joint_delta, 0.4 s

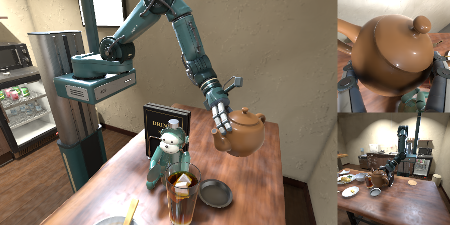R joints -6 0 40 116 61 -40 36, 651 -67 195, 66 -50 -56, -33 -86 39, 106, tips 0 -64 122, 10 61 124, -10 57 124. Torso joints 920. Camera 676 -537 463, -39 80 -45, 90 44 0

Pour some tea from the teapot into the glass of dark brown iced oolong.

R507553516413626509444488t500544505i500464505m500465502
